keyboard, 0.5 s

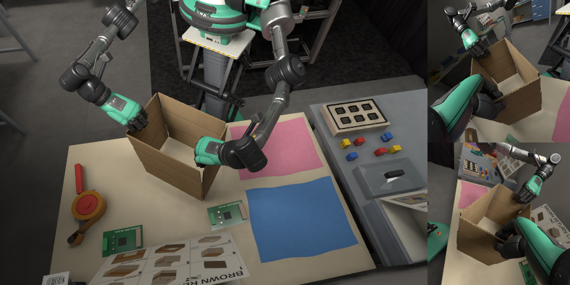R -239 630 458, 8 98 16, 92 -1 -40, 0, tips 15 43 124, 23 55 125, 4 56 124, -12 55 122, -27 54 109. L -4 636 336, 2 98 19, 91 6 -41, 0, tips 16 -36 124, 22 -49 125, 3 -49 124, -12 -49 121, -27 -49 109. Base. Camera 1711, 0 86 51, 100 0 0

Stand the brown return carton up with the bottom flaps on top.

R> a2 s4 L> little -1 0 0
